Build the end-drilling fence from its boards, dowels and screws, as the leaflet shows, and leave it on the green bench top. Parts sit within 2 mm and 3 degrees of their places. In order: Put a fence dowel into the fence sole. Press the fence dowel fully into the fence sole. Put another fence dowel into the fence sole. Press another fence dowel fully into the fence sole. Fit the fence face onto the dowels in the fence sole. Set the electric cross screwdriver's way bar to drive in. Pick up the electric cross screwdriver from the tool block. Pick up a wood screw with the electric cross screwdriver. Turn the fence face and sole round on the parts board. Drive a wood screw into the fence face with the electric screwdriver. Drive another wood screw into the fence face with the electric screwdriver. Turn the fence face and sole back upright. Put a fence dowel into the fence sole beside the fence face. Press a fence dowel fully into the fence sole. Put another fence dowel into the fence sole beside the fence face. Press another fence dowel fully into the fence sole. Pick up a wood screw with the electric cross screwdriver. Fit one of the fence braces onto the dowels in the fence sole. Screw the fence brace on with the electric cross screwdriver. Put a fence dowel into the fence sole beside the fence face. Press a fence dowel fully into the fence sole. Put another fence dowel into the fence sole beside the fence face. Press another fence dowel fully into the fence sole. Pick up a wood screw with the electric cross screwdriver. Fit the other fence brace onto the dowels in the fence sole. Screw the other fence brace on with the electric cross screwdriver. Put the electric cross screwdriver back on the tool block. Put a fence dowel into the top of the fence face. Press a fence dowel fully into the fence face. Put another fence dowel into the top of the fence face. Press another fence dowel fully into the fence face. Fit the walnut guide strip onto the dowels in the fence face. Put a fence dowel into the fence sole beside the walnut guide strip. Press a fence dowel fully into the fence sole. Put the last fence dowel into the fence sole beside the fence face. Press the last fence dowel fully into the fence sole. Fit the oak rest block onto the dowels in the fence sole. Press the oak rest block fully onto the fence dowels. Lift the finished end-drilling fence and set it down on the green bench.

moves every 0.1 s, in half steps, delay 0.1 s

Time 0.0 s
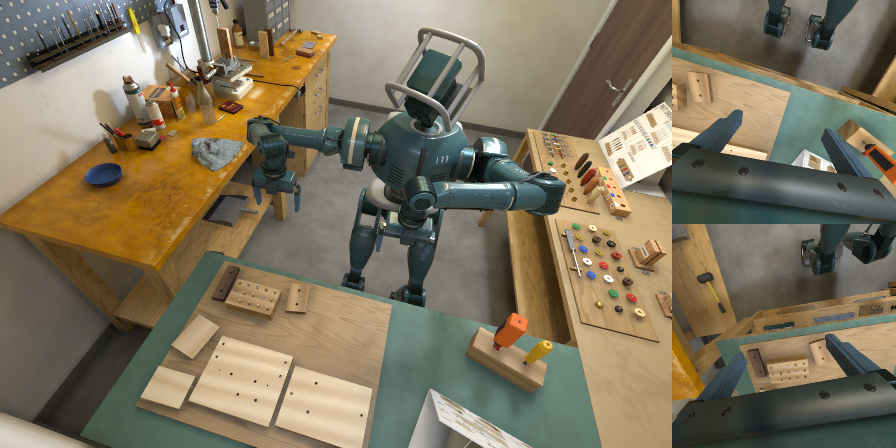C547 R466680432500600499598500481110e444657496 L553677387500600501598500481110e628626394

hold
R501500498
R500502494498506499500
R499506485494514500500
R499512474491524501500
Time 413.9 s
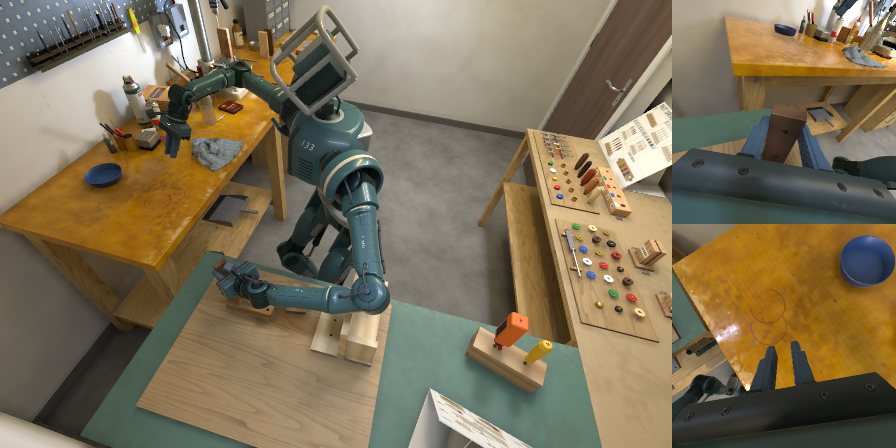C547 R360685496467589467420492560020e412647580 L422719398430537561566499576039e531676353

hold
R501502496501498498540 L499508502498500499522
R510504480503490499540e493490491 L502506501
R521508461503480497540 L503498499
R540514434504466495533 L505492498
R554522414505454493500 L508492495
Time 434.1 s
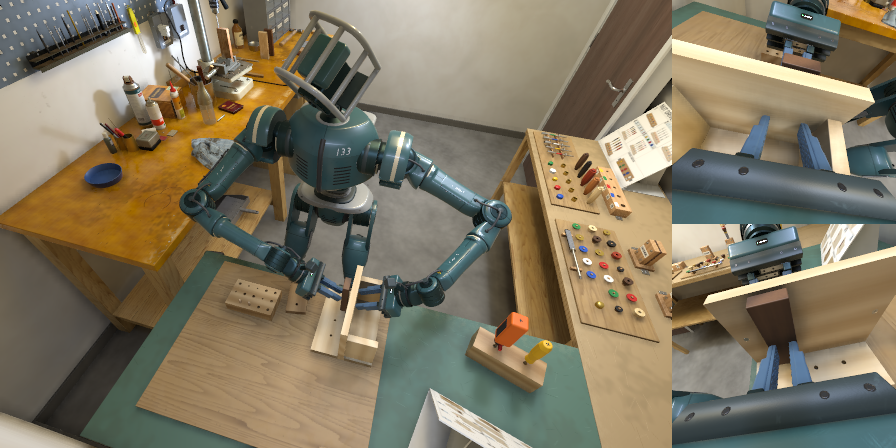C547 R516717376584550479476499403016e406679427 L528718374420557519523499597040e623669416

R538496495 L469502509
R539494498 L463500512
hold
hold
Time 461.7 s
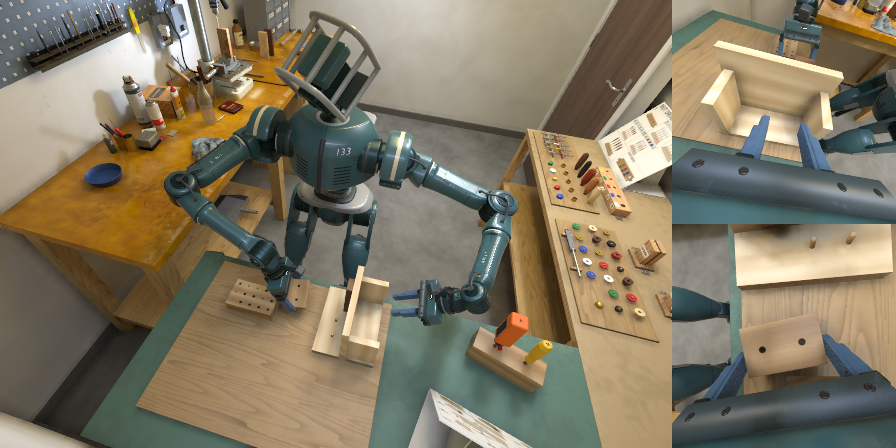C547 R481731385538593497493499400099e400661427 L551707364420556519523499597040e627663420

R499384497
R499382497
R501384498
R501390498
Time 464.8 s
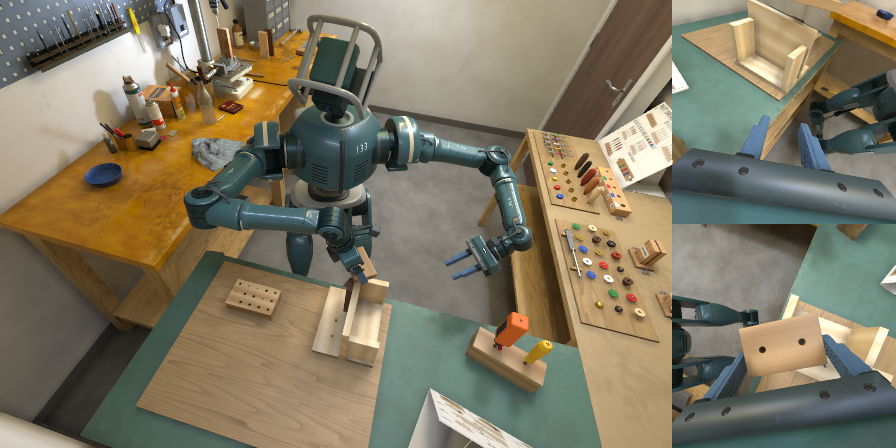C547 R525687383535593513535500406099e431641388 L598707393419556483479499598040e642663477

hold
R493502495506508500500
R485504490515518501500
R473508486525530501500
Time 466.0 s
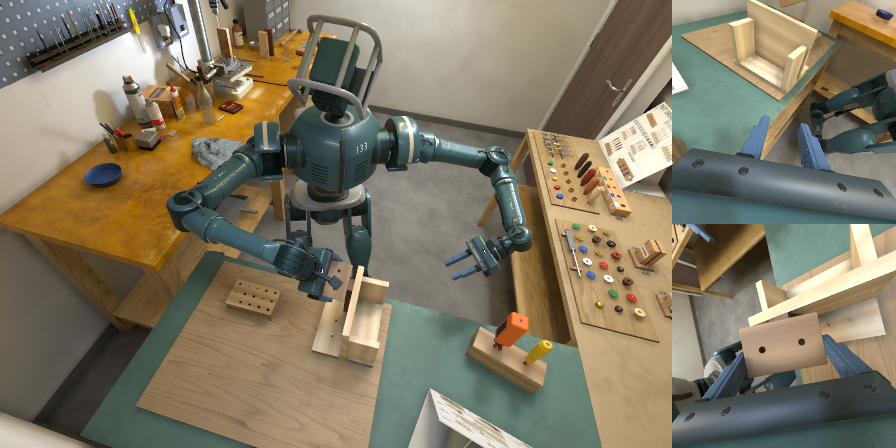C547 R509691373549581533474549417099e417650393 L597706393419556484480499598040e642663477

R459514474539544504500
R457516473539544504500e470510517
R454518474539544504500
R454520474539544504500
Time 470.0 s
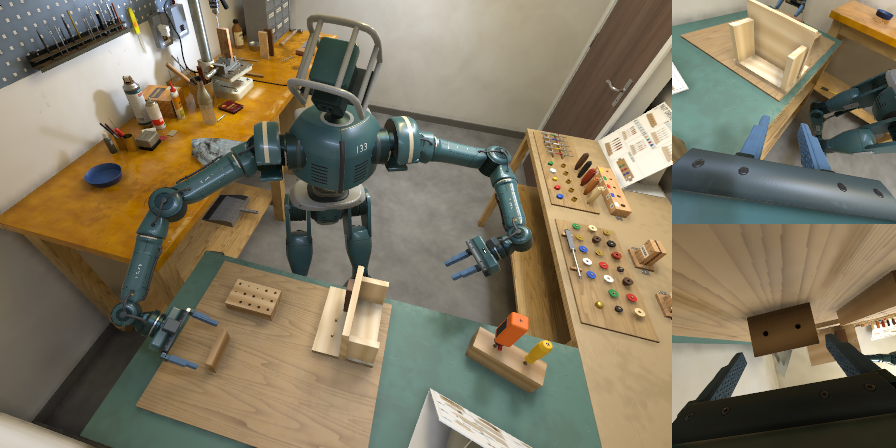C547 R425723340587546483520500598110e392668415 L597706393419556484480499598040e642663477

R517464496510500553500
R517476496509500555500e496442500 Le500500500
R515486495510498557500
R515488495510498557500
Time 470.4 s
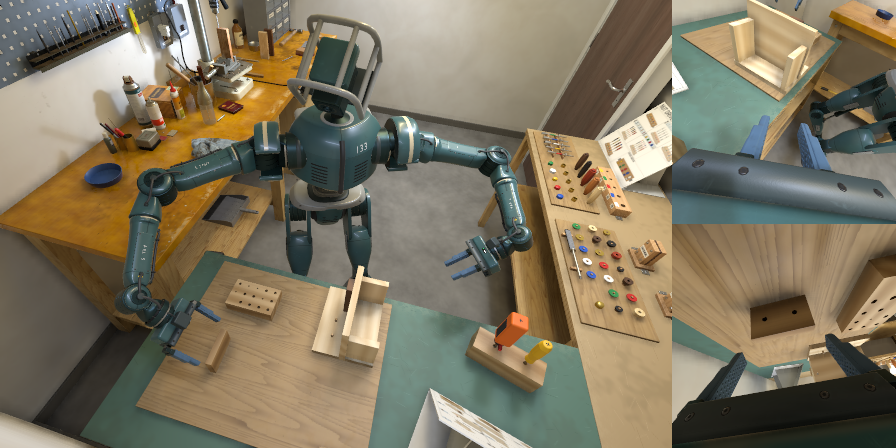C547 R428717339562577488519500598110e388654418 L597706393419556484480499598040e642663477

R515492495510500557500
R512494496510500559500
R511496498511500560500
R511498498512500558500e556474448
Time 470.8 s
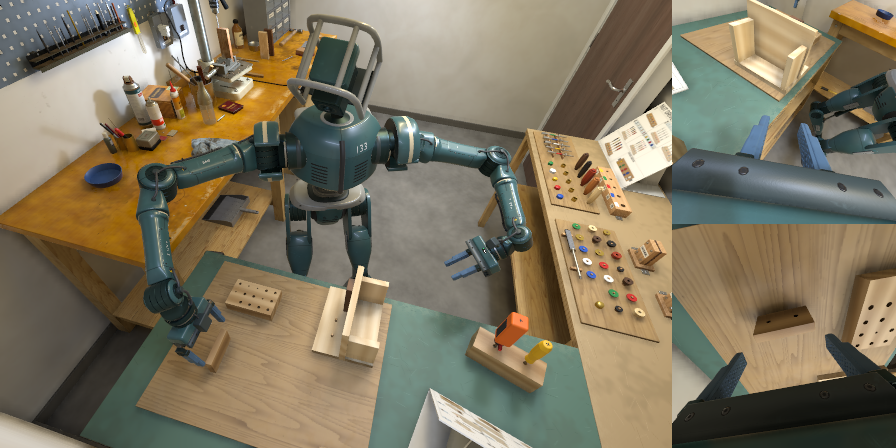C547 R432715338524597495519500598110e394645411 L597707393419556484480499598040e642663477

R512500496510500557500e563482447
R512502496510500557500e570492445
R514502497510500557500e581494445
R514506497512500558500e589508446
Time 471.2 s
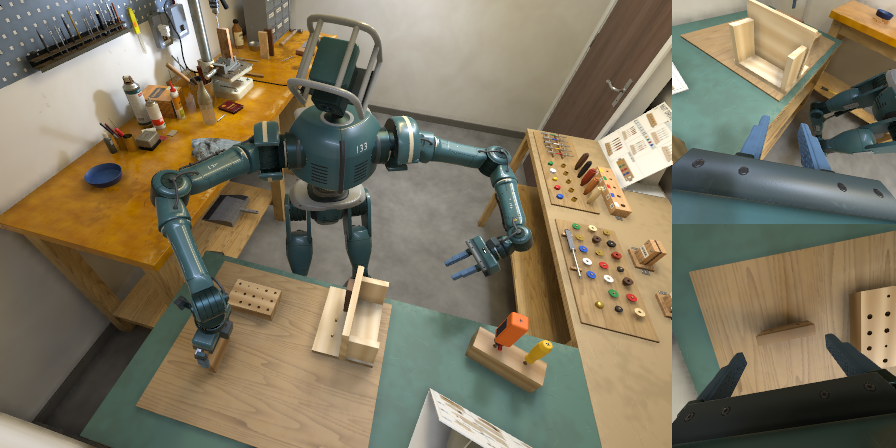C547 R434715338481598504519500598110e407640400 L597706393419556484480499598040e642663477

R514508497512500558500e592526449
R514514497510500557500e598530456
R513524499510498557500
R514530497510498553500
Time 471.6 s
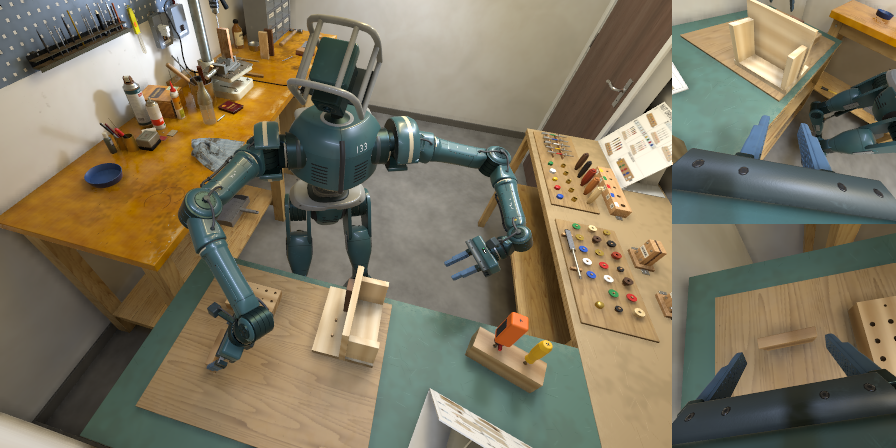C547 R437718337441580512520500598110e427644389 L597706393419556484480499598040e642663477

R511532498507500539500
R509530499503500525500
R504518500502500511500
hold
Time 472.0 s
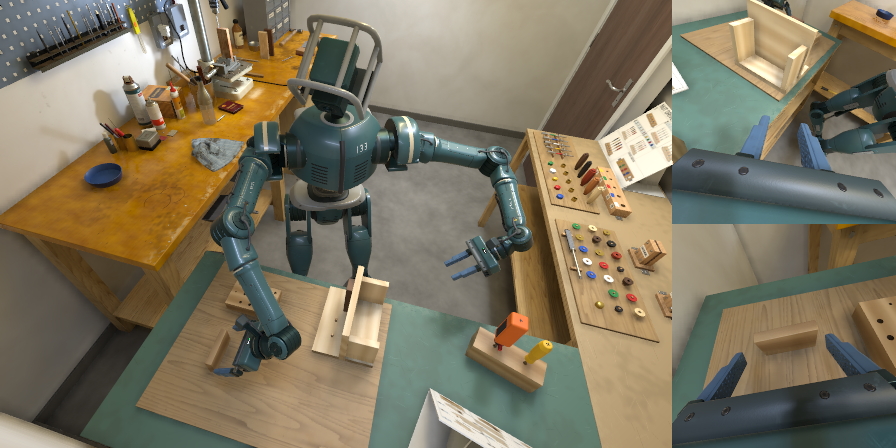C547 R440724337423562515520500598110e445655384 L597706393419556484480499598040e642663477

hold
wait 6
R498500499
hold
R497500501
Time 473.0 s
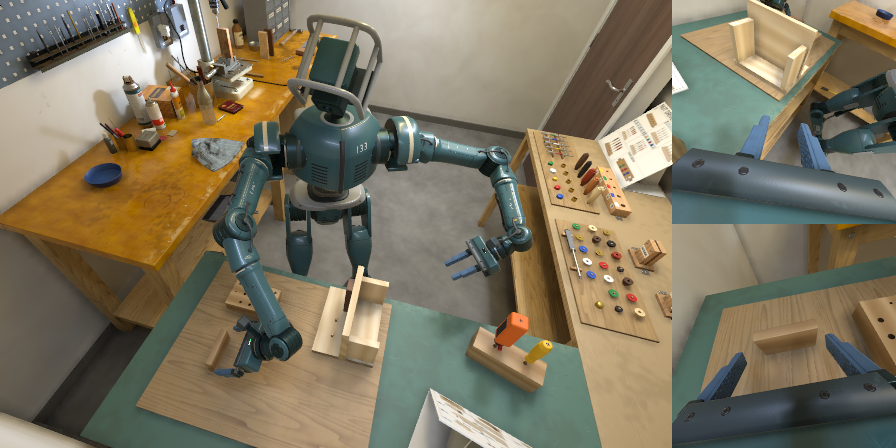C547 R439724337423562516520500598110e447656384 L597707393419556484480499598040e642663477

hold
hold
R495506502
R490512505499500502500
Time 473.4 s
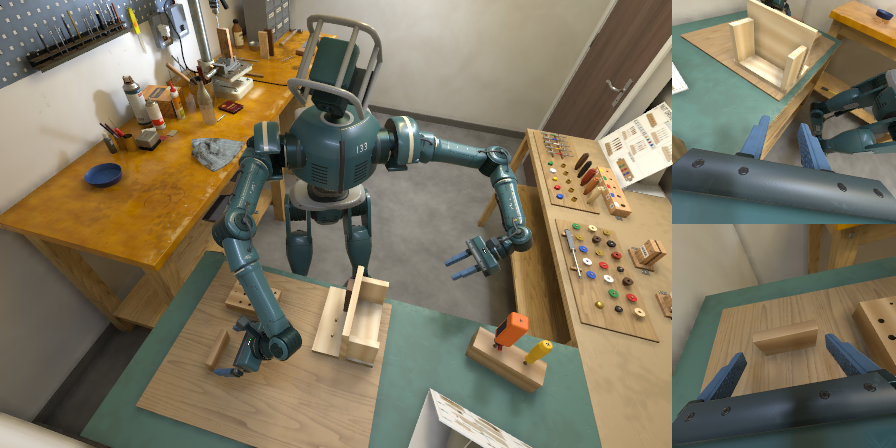C547 R439725337423562516520500598110e446656384 L597707393419556484480499598040e642663477

R479520509
R474526512
R470528510e473520503
R474524507e475522503
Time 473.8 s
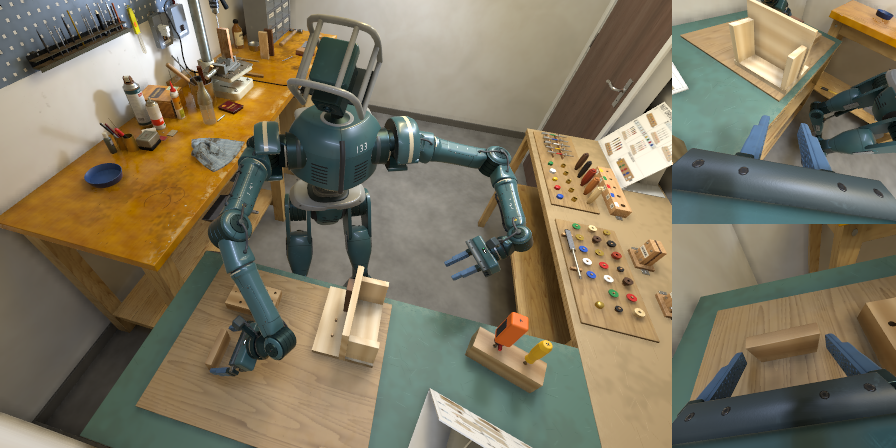C547 R435729339422561515520500598110e444657385 L597706393419556484480499598040e642663477

R480516503
R489508502
hold
hold
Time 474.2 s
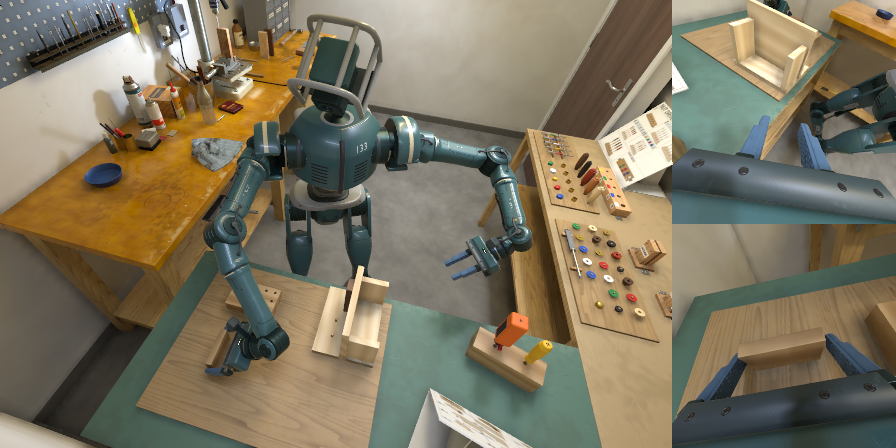C547 R431732340422561515520500598110e440660385 L597707393419556484480499598040e642663477

hold
R500500500500500500460
R500500500500500500460
R500500500500500500460
R500500500500500500460
R500500500500500500490
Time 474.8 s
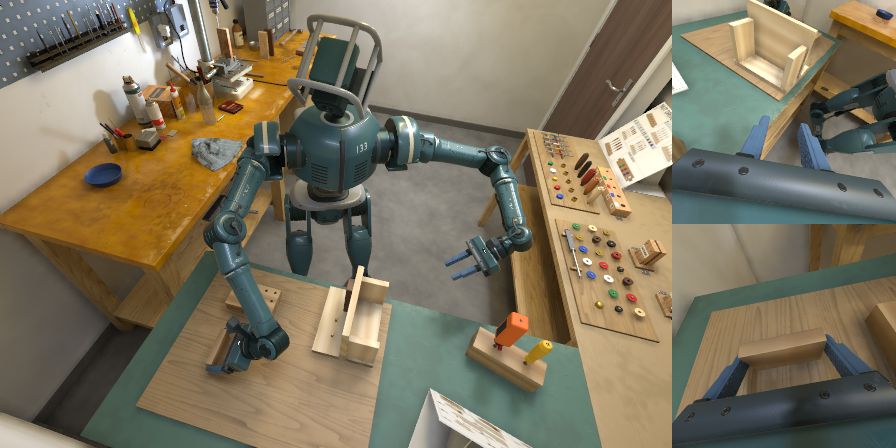C547 R431732339422561515520500598100e440660385 L597707393419556484480499598040e642663477

R500500500500500500490
R500500500500500500490
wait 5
R500490500
R502478501
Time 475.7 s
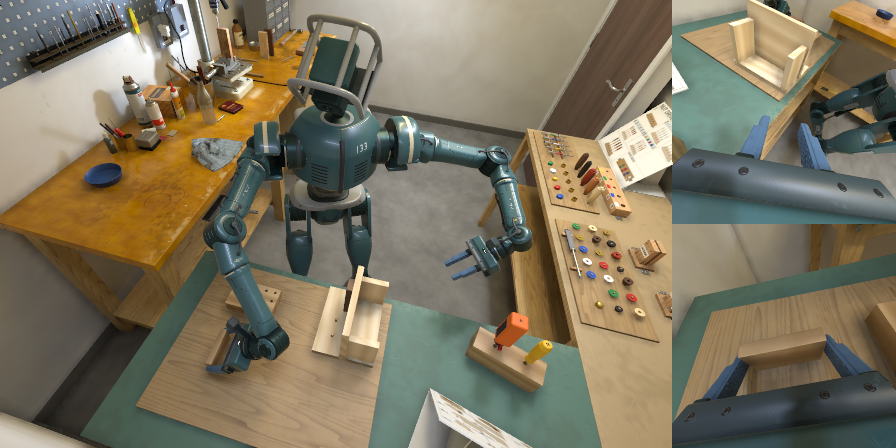C547 R431732339422561515520500598099e440660385 L597707393419556484480499598040e642663477

R512464502498500493500
R527460508497502484500
R551468513495502468500
R570480518491502456500
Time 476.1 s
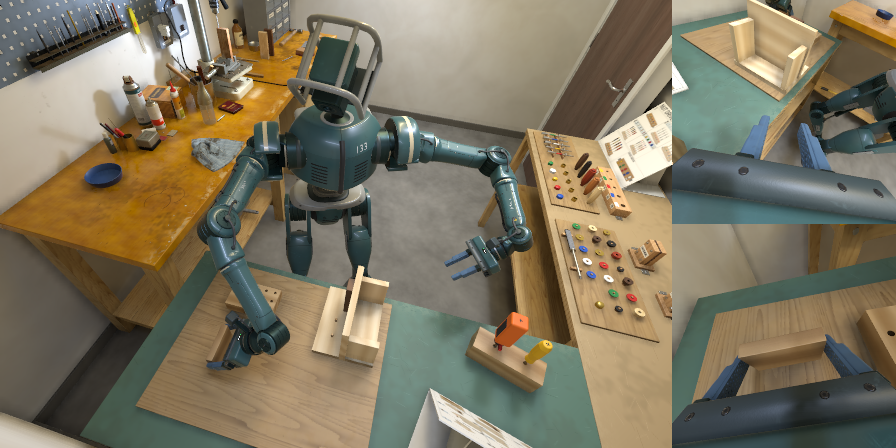C547 R435724341428568515520500598099e434652386 L597706393419556484480499598040e642663477

R584490521489502449500
R590496523488502446500
R591502524489500444500
R590502521489500444500
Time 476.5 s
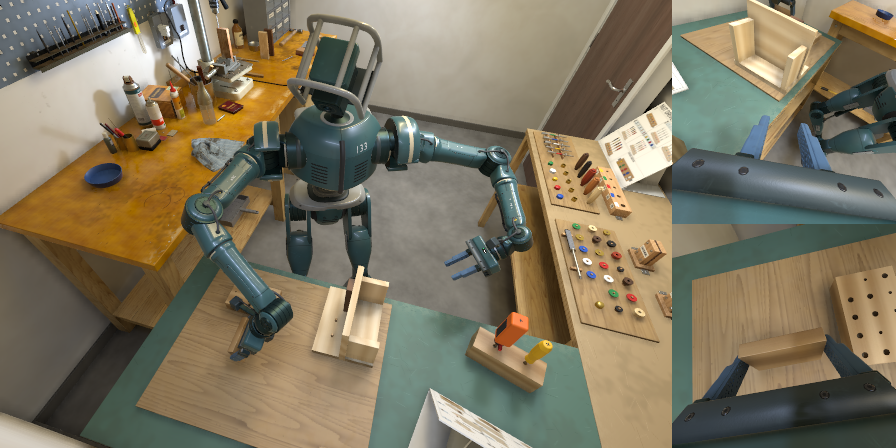C547 R453722345458590508521501598099e423648390 L597707393419556484480499598040e642663477

R592504522489502444500
R594504523491502445500
R592506522491502445500e466514517
R592506522489502444500
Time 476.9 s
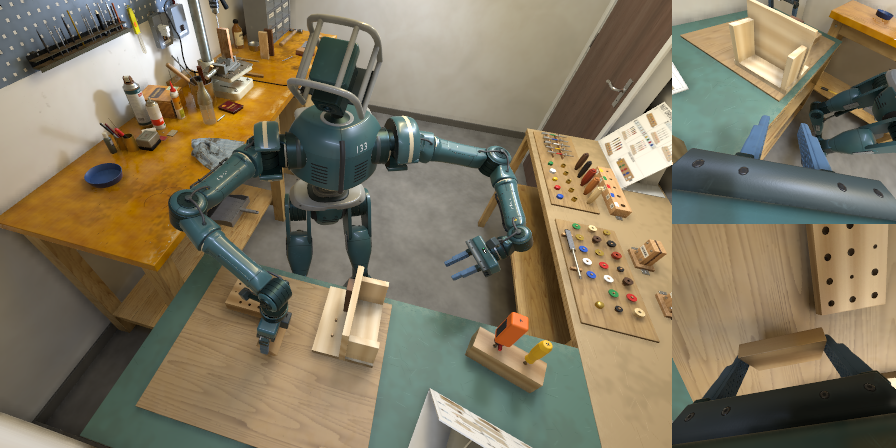C547 R470723349492600501522501598099e417649393 L597706393419556484480499598040e642663477

R592506522489500444500
R591508524489500444500
R590512523488500446500
R584516521489502449500
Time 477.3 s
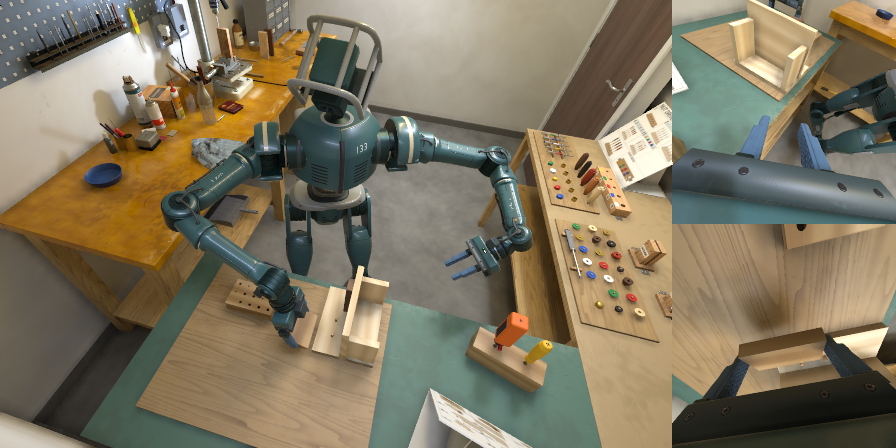C547 R490724354532594492522501597099e410655396 L597706393419556484480499598040e642663477

R565518516492502459500
R543518512494500472500
R521512506497500486500
hold
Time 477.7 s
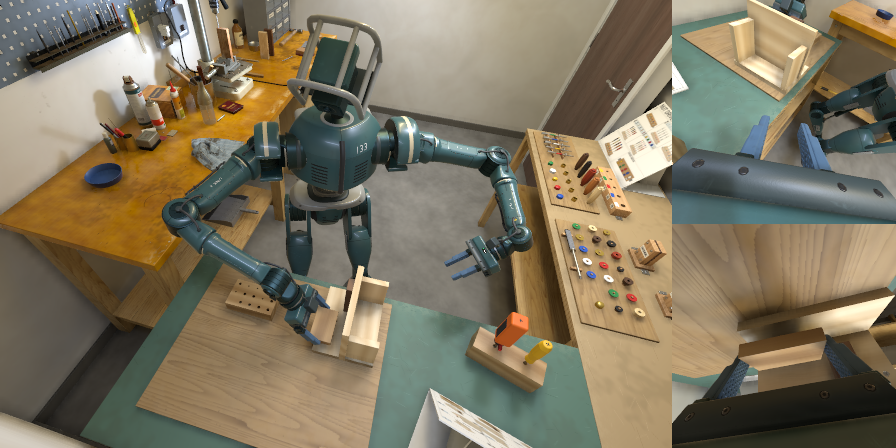C547 R504727357558580486523500597099e408663399 L597706393419556484480499598040e642663477

hold
hold
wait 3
R504502501
R509504504500498500500
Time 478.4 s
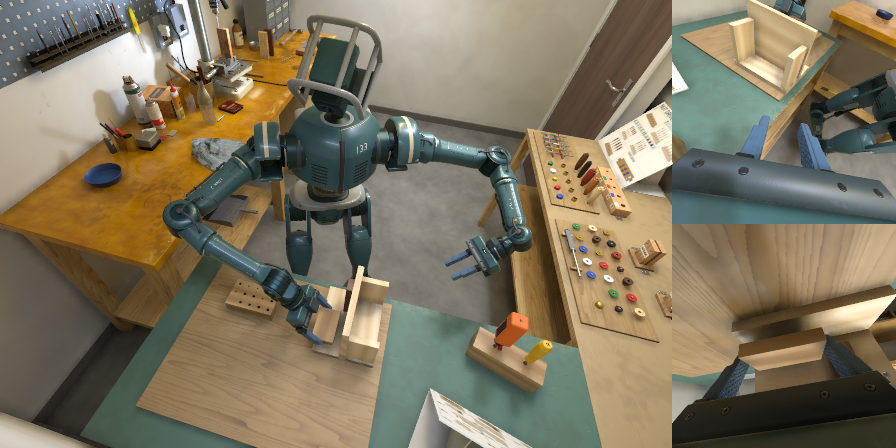C547 R505728357560579486524500597099e408664399 L597707393419556484480499598040e642663477

R517506506499498502500
R522506509
R522508509e517498489
R517510506e517496489
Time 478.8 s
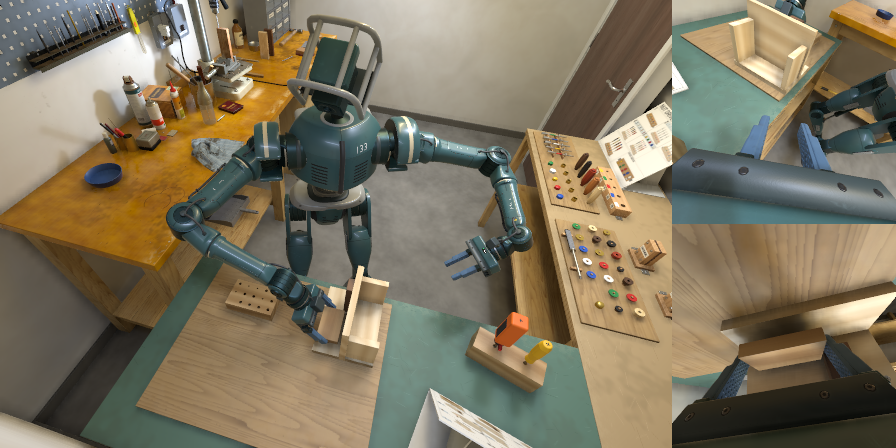C547 R509729358559579486523500597099e411665397 L597707393419556484480499598040e642663477

R512508502e511500493
R504510501499500502500
R502512501
R499514502500498500500
